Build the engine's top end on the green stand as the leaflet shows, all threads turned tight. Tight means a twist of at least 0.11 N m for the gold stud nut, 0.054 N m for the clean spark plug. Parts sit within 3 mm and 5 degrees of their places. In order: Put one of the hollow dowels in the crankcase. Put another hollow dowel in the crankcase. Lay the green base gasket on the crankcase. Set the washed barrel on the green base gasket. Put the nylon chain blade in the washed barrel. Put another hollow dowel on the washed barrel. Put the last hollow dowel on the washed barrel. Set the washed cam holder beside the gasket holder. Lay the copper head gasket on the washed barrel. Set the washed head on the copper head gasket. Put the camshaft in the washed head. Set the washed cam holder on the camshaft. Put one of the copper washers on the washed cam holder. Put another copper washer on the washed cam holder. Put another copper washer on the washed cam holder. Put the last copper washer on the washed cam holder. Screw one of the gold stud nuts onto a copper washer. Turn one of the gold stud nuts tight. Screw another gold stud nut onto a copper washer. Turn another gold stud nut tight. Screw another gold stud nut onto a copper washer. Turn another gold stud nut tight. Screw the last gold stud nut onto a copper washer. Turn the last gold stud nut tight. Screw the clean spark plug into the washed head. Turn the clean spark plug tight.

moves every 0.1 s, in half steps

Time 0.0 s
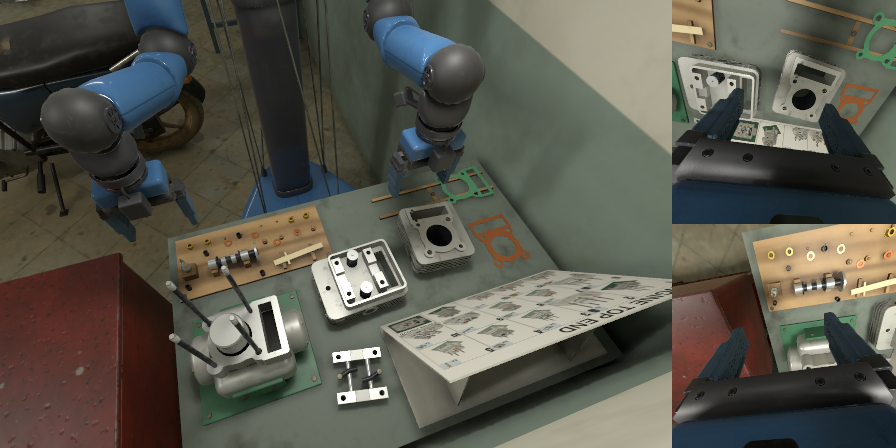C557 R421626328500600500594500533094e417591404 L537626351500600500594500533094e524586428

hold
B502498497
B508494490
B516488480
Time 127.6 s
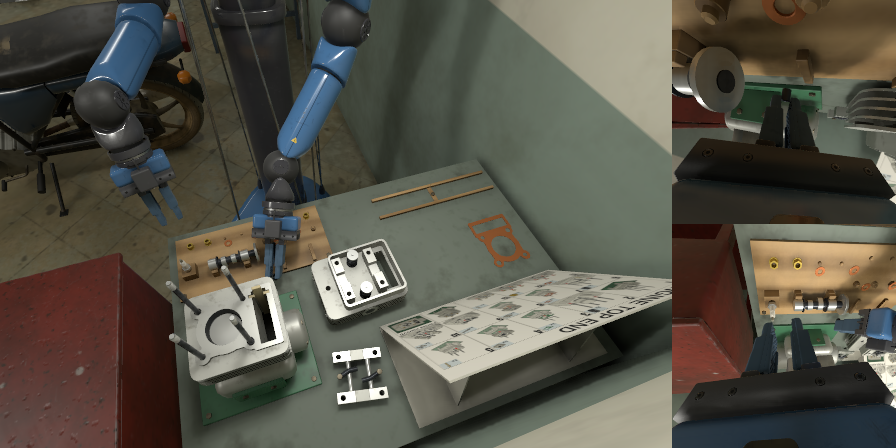C557 R414643343522591464586500551021e397583444 L463668323492559420600500490010e503588426

L486436481496500500500
L482424475496500500500
L475412471496500500500
L472406467
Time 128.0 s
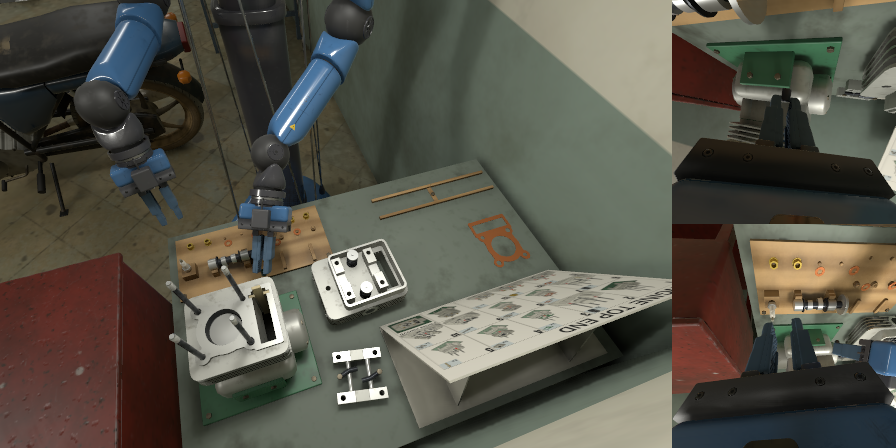C557 R414643343522591464586500551021e397583444 L460651318492557418600500490010e504588428

L472404467499500497500
L470404468499502497500
L470406468
L472404469
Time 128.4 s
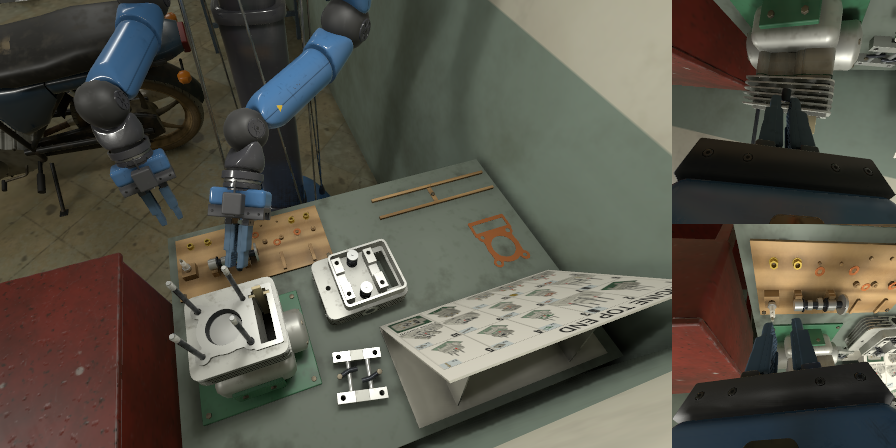C557 R414643343522591464586500551021e397583444 L453630311492556418599499489010e502588425

L472404469501500498500
L470406468503500499500
L469406466502502501500
L470410462502502501500
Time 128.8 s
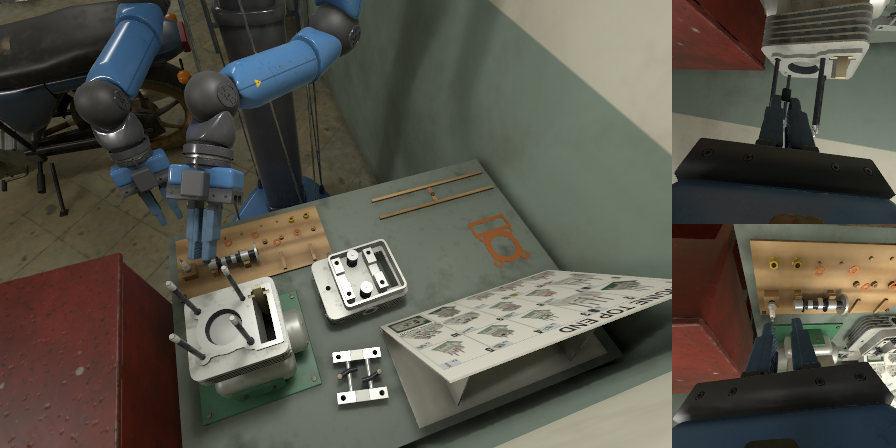C557 R414643343522591464586500551021e397583444 L446609303491557419599499488010e496587417

L473422450502502501500
L477438439501502503500
L488464445
L497488460502500501500
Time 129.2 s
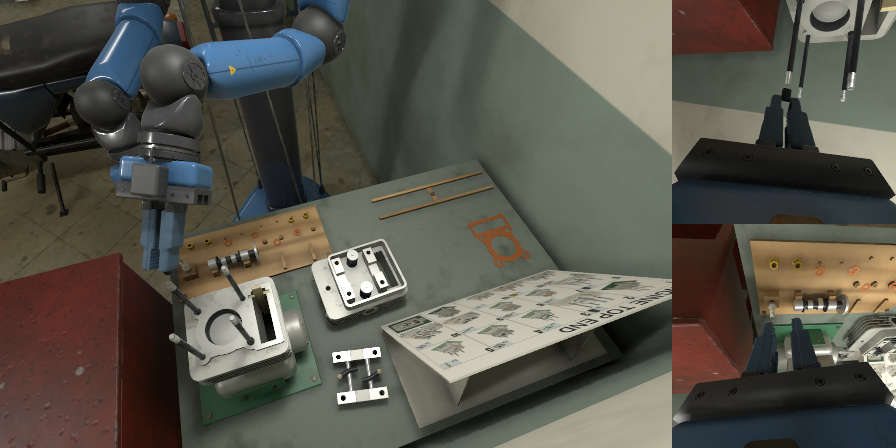C557 R414643343522591464586500551021e397583444 L442596293490558419599500487010e489583404

L499498480
hold
hold
hold
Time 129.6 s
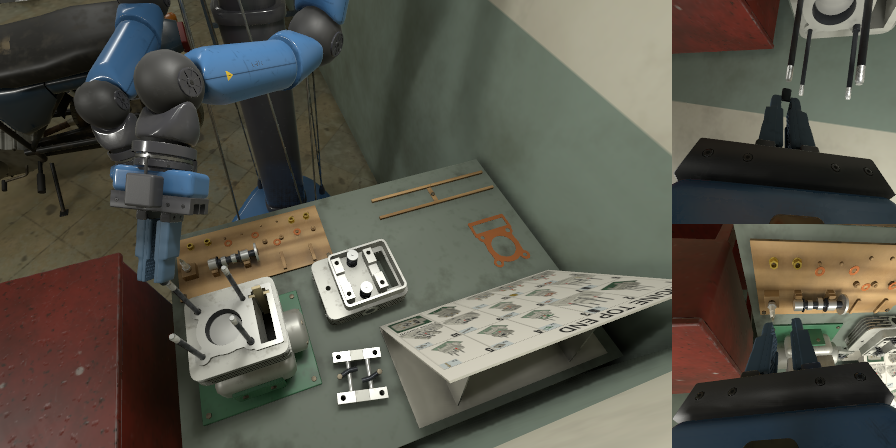C557 R414643343522591464586500551021e397583444 L442595289490559420599500487010e488582402

hold
L498506499
L500512500
L500514500
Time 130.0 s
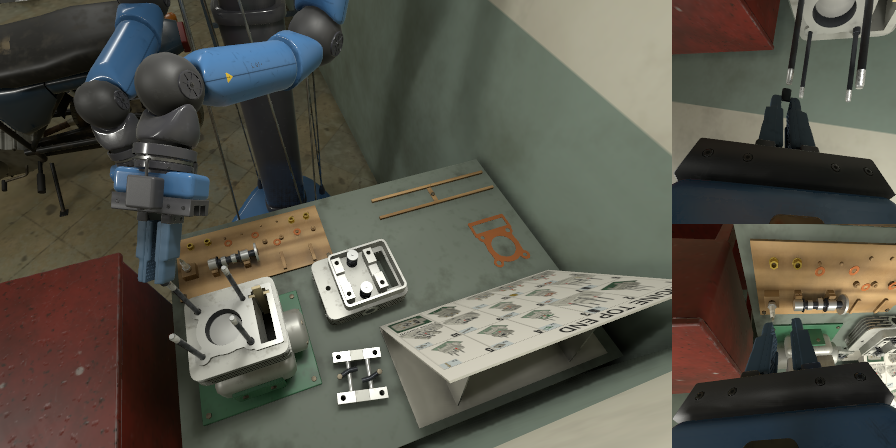C557 R414643343522591464586500551021e397583444 L441597289490559420599500487010e488582402

L500512500
L500510500
L501512503501500498500
hold
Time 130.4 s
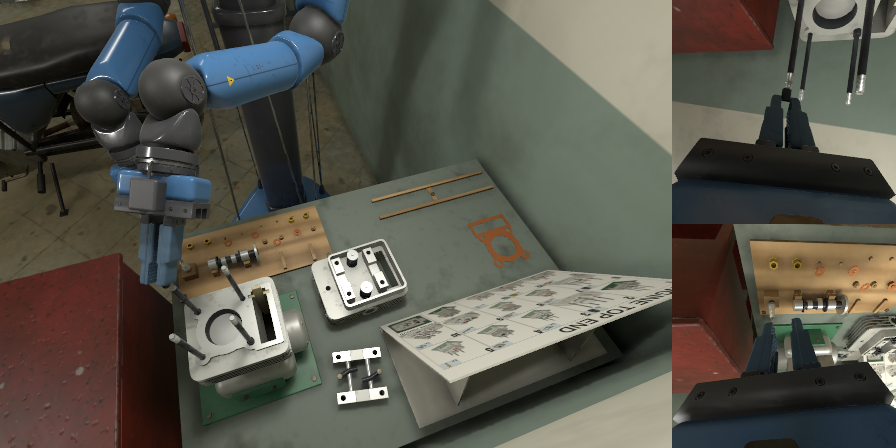C557 R414643343522591464586500551021e397583444 L441598289490558419599500487010e488582403

L502514501
hold
hold
L501508503
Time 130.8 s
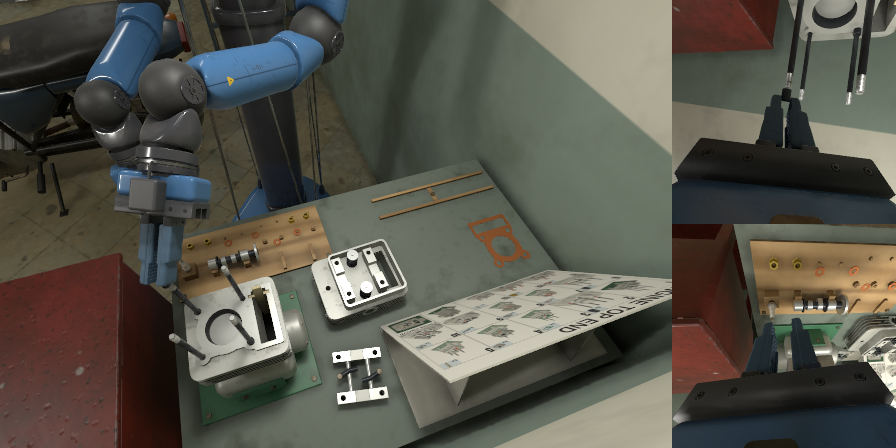C557 R414643343522591464586500551021e397583444 L441598289490557419599500487010e488582403

L501504503
L502498501
L500490500
L500486500
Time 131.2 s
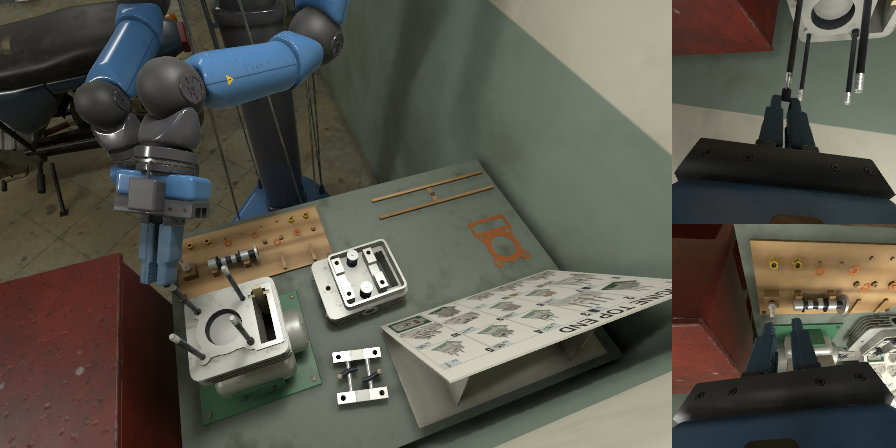C557 R414643343522591464586500551021e397583444 L442597289490559420599499487010e488582402

L499486502
hold
L500498500
hold
hold
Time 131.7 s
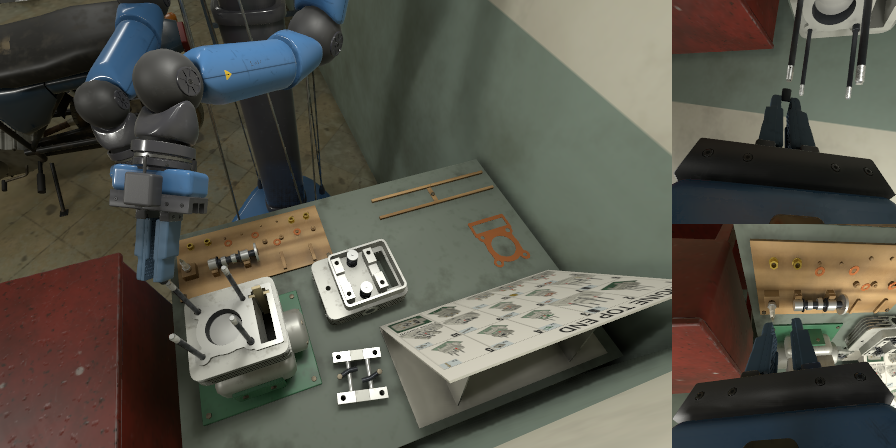C557 R414643343522591464586500551021e397583444 L441595289490559420599499487010e488582402

L500506500
L501512503
L501514503
L500512500
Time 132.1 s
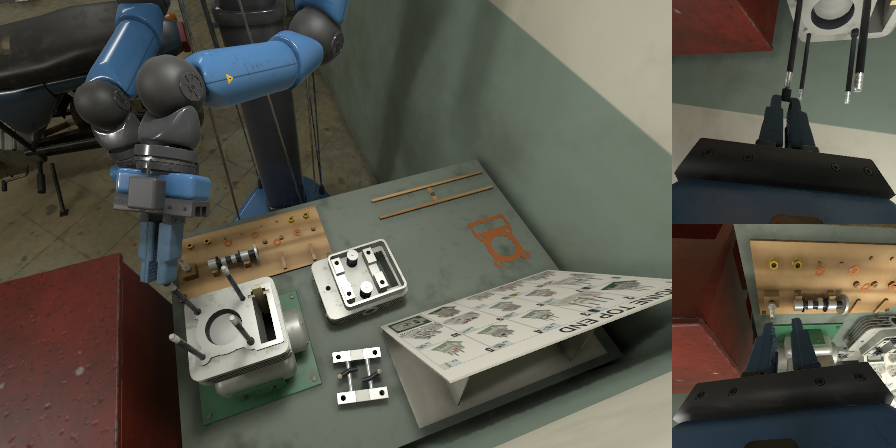C557 R414643343522591464586500551021e397583444 L442597289490559420599499487010e488582403

L500510500
L500510500
hold
hold
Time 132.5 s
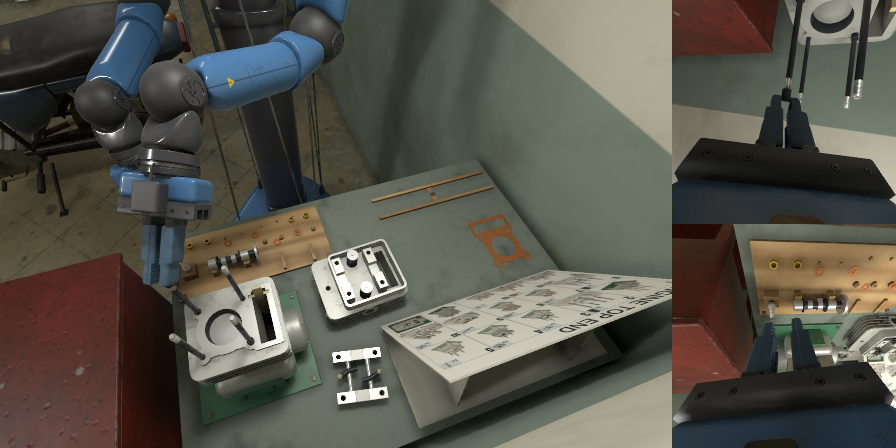C557 R414643343522591464586500551021e397583444 L442599289490559420599499487010e488582403

hold
L500518500
L500536500
L500558500
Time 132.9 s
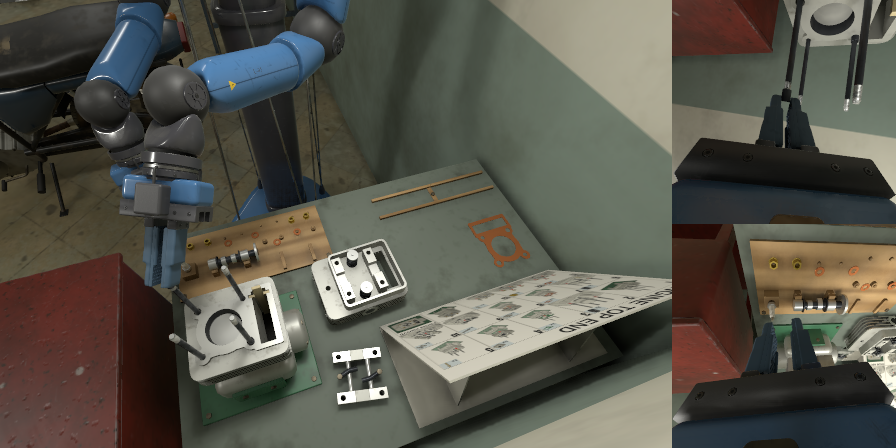C557 R414642343522591464586500551021e397583444 L442601289490557419599500487010e489582403

L500580500
L499578497
L499566497
L500554500
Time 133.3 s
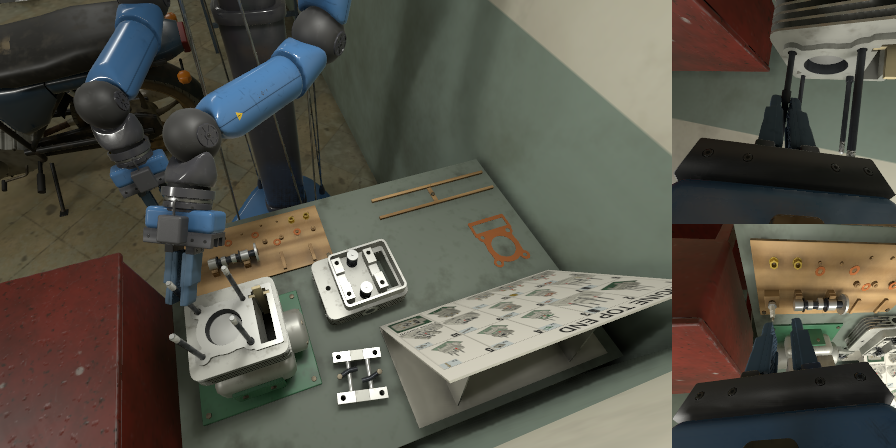C557 R414643343522591464586500551021e397583444 L442617289490559420599499487010e489583404

L499544502
L499534502
L500526500500498500500
L499516497502492501500
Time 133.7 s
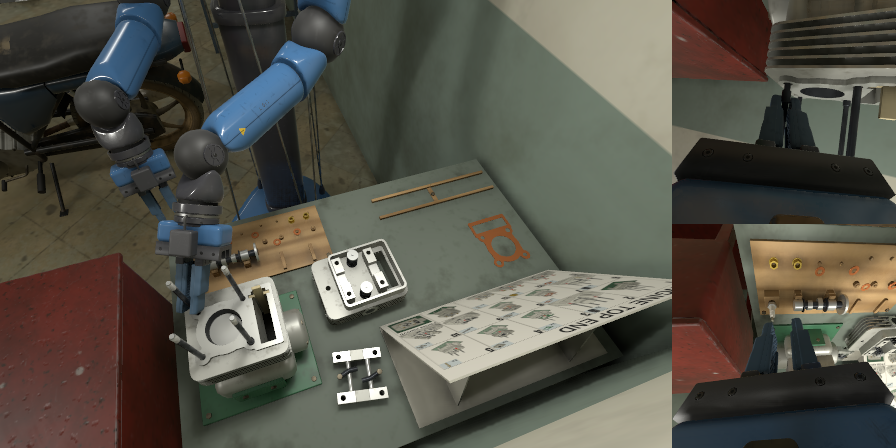C557 R414643343522591464586500551021e397583444 L442626289491559419599499488010e489583404

L500506496502490501500
L501502498500506500500
L502502501498520499500
L503502503500504500500
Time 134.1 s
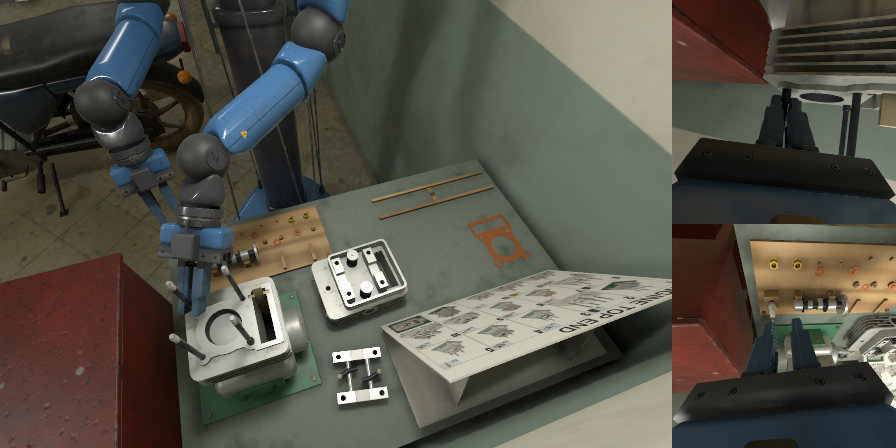C557 R414643343522591464586500551021e397583444 L442627289488559420599499485010e490583404

L502500505500484500500
L496502505500496500500
L492502503500516500500
L496500498500504500500
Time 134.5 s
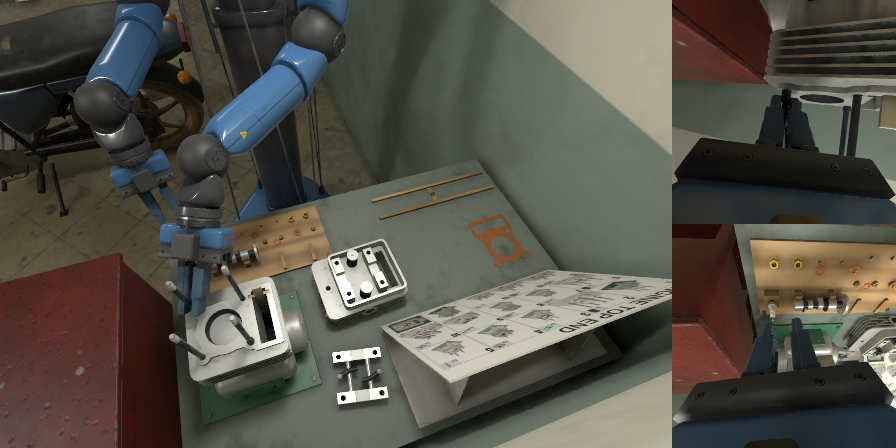C557 R414643343522591464586500552021e397583444 L442627289490559420599500487010e490583404

L500500496500484500500
L499502497500498500500
L497504501500518500500
L500504500500502500500
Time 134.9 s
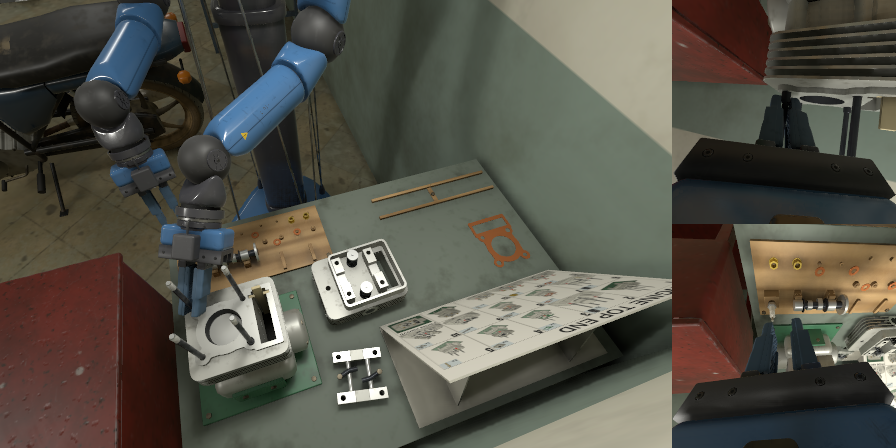C557 R414643343522591464586500551021e397583444 L441628289487559420599499484010e490583404

L502502501500480500500
L499502502500490500500
L497502501500508500500
hold
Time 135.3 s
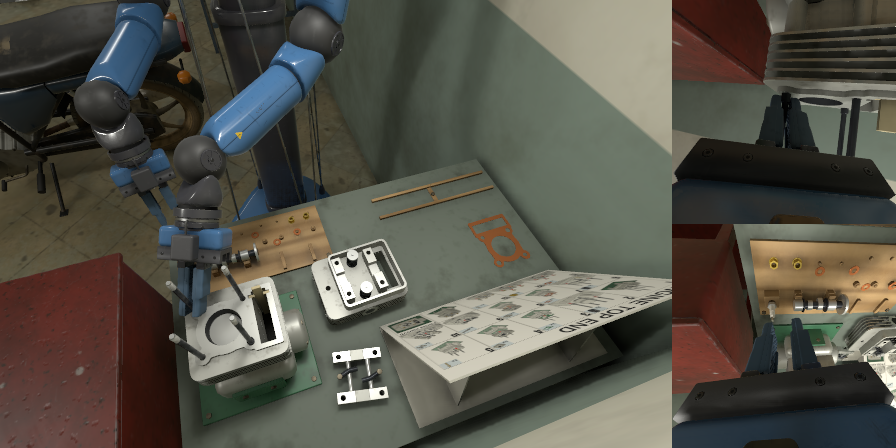C557 R414643343522591464586500551021e397583444 L442628289493559419600499490010e489582404

hold
L500500500
hold
L500498500500500500510
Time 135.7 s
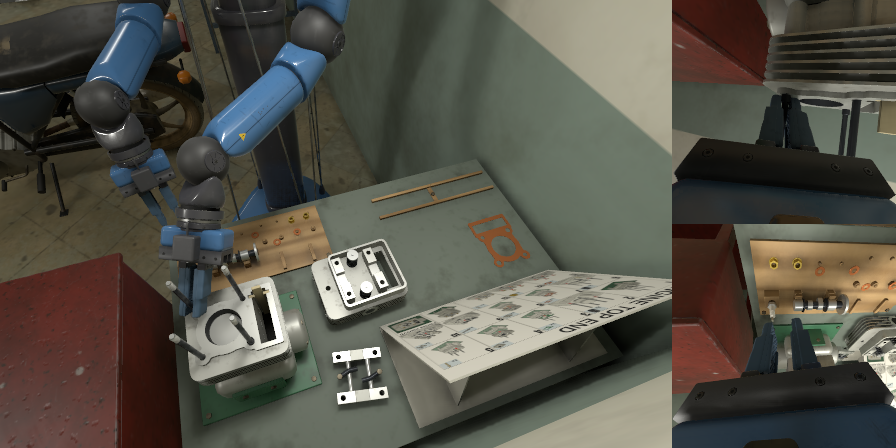C557 R414643343522591464586500551021e397583444 L442628289491559420599499488010e489583404

L500498500499500502507
hold
hold
hold
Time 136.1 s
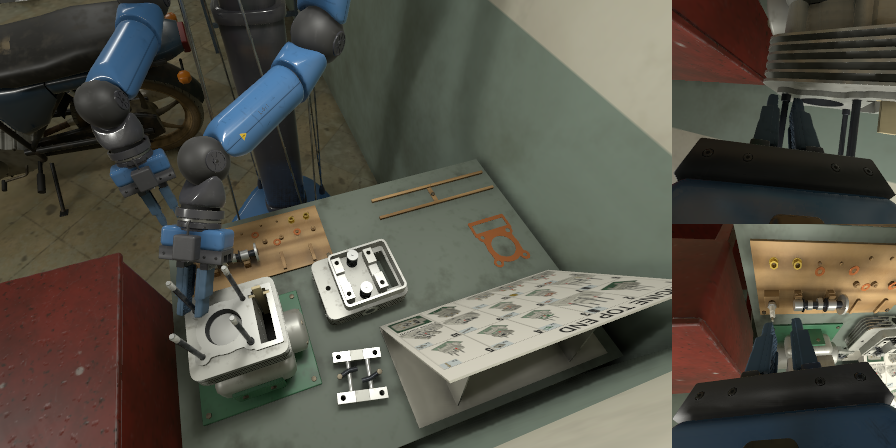C557 R414643343522591464586500551021e397583444 L442628289490559419599500488017e489583404

hold
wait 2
R500482500 L501492513500500500510
R500460500 L504482528501502498500
R500430500 L509472541503502497500
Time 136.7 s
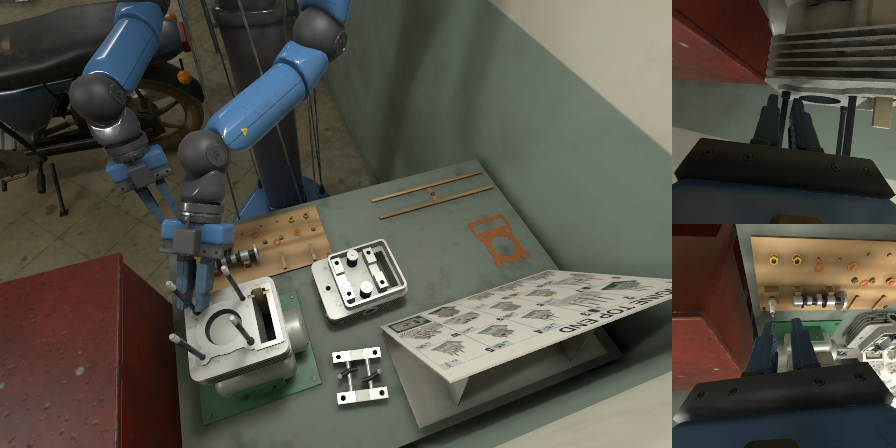C557 R414640343522591464586500551021e397583444 L442627291490559420599500488017e490584407

R500406500 L515470549506504496500
R500396500 L520476547514510493500
R500402500 L525486538520514489500
R500424500 L528490531521518487500
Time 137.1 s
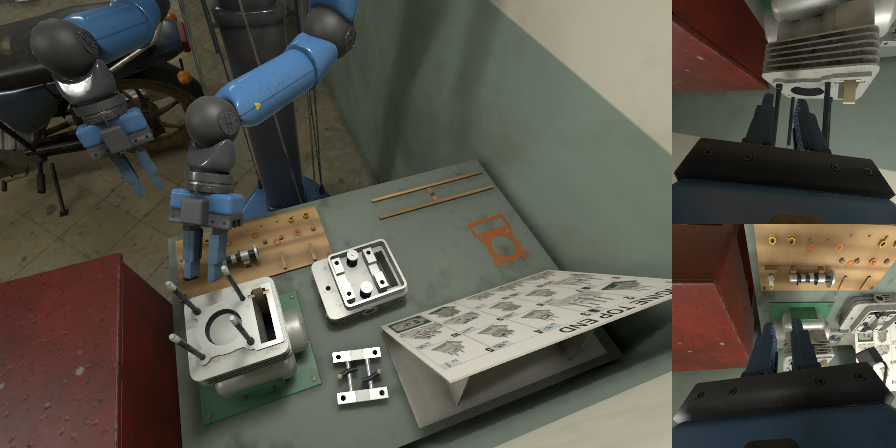C557 R414617343522591464586500551021e397584441 L446621302488567427598496480027e495586413

R501452498 L530492527522522487500
R501476498 L530492523522524487500
L531494519520524487500
L533494514520526487500
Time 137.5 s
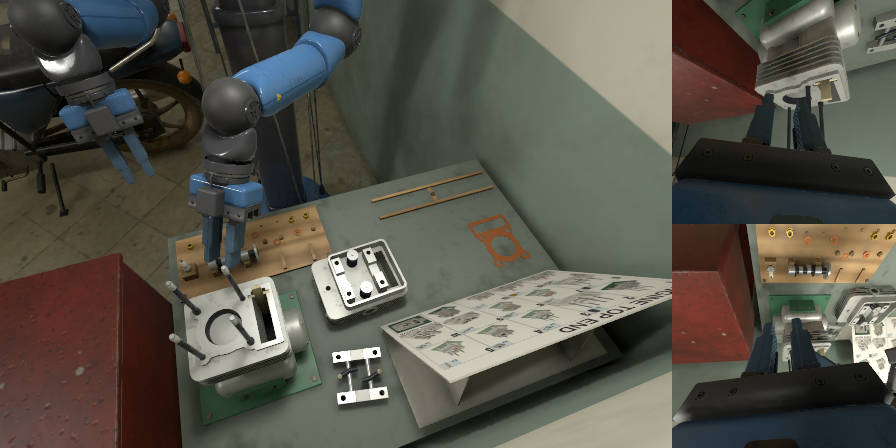C557 R414610343522591464586500551021e397585439 L453619308483579441592491462027e497586413

L536494508520528487500
L539496501518528488500
L542500493518528488500
L545504486516528487500
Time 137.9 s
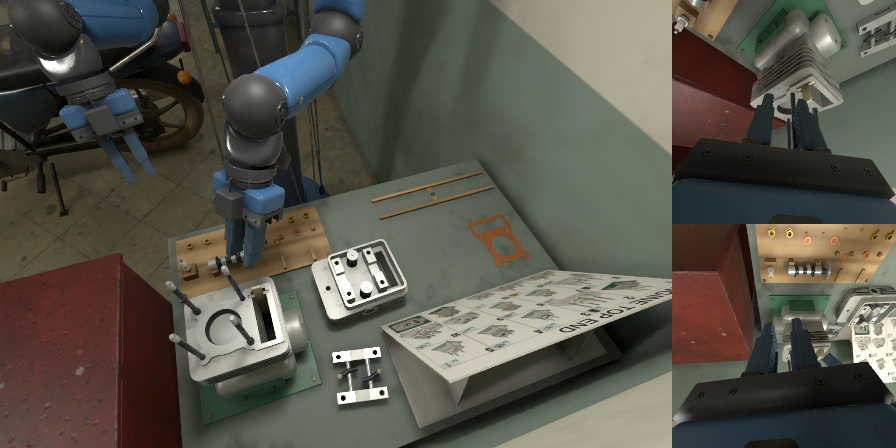C557 R414610343522591464586500551021e397585439 L460619309480587455582490444027e497585407

L546504482516530487500
L548504476515530489500
L551506469515530491500
L551508465513532490500
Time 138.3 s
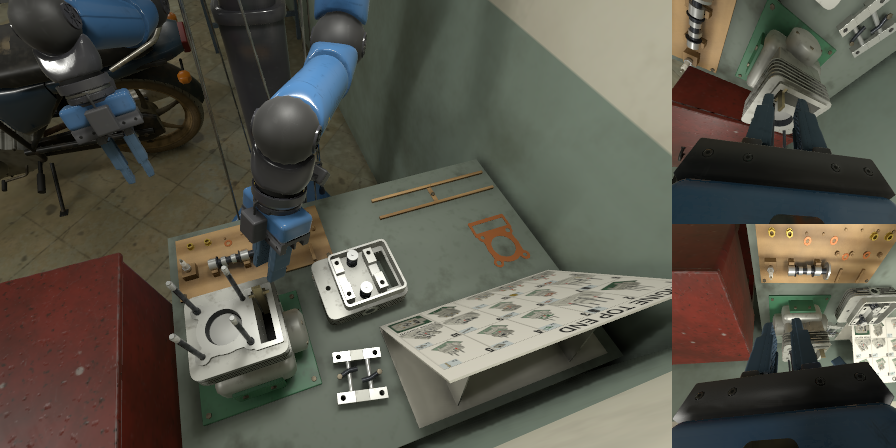C557 R414610343522591464586500551021e397585439 L471620304479594471566492426027e499581396

L551510460511532489500
L549512459510532491500
L550512458509532493500
L550512456507534492500
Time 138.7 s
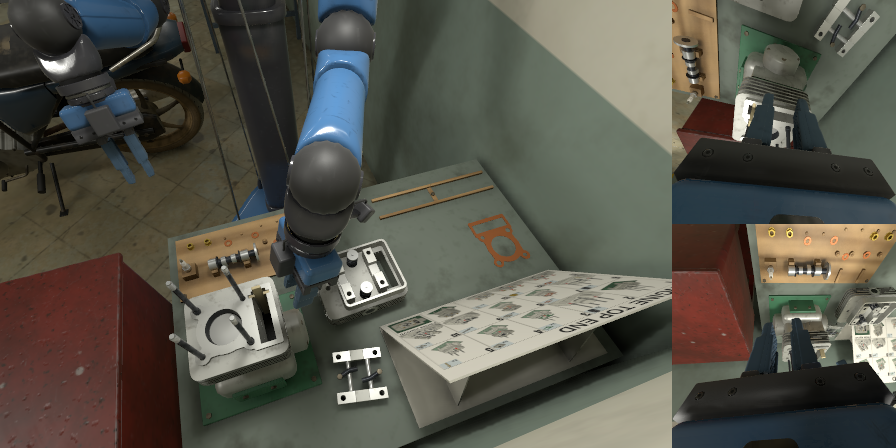C557 R414610343522591464586500551021e397585439 L483623294480597486542496409027e501574381

L549514455507534492500
L545512458506532491500
L544510462504530491500
L535508473504522491500
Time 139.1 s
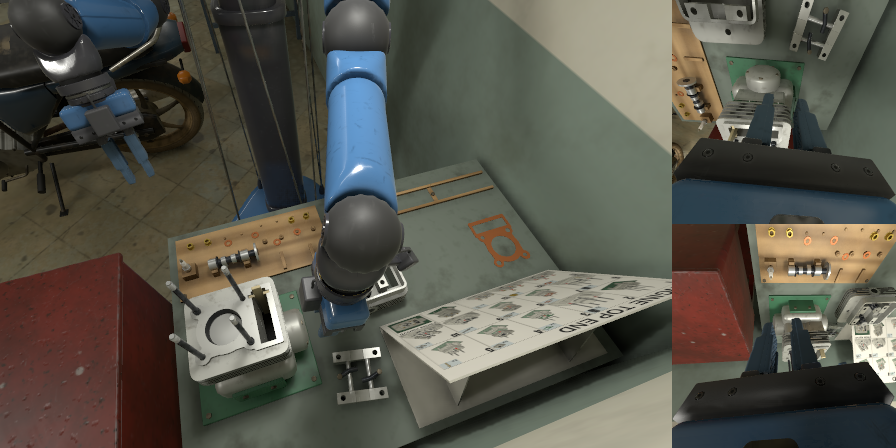C557 R414610343522591464586500551021e397585439 L494626285484599496518499402027e504562367

L523504486502514494500
L511502494
hold
hold
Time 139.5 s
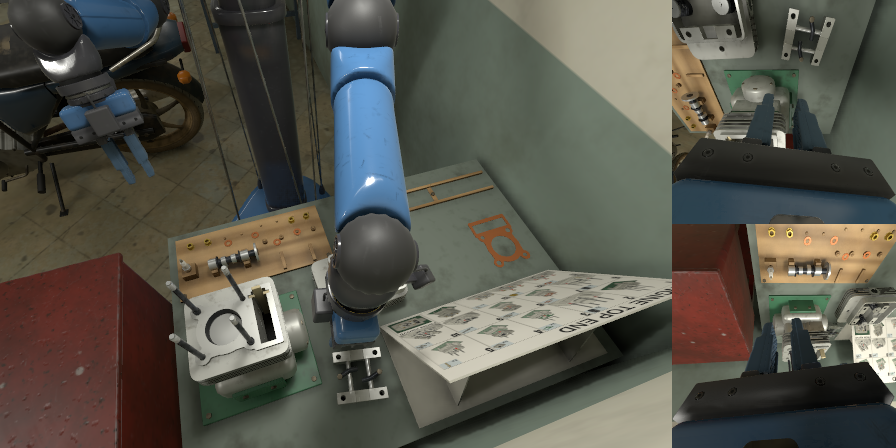C557 R414610343522591464586500551021e397585439 L497626282486599498511500401027e505559363

hold
hold
hold
R500502500 L500502500
R500512500e500512500 L499510502e499510497
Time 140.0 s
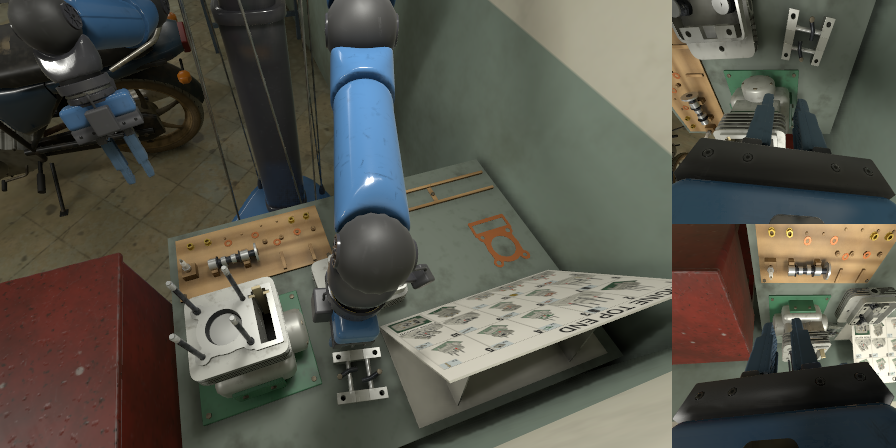C557 R414610343522591464586500551021e397585439 L497627282486599498512499401027e505559363

R499524502e500526500 L499524502e498524499
R500534500e500536500 L500536500e499534497
R500544500e499538502 L500544500e499536497
R500548500e500538504 L500548500e499536497
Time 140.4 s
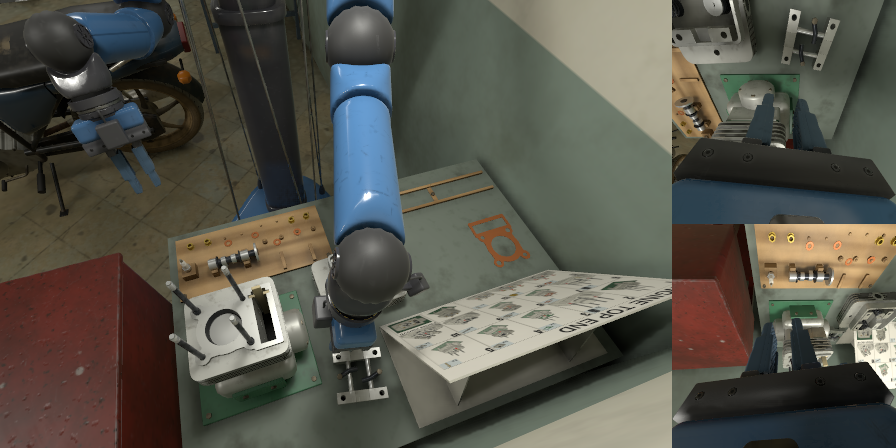C557 R414618343522591464586500552021e397591439 L497634283486599498512500401027e505565363

R500542500e499538502 L500542500e499536497
R500536500e500538500 L500534500e501538498
R500536500e500540500 L500534500e500538500
R500536500e500540500 L499538502e500538500
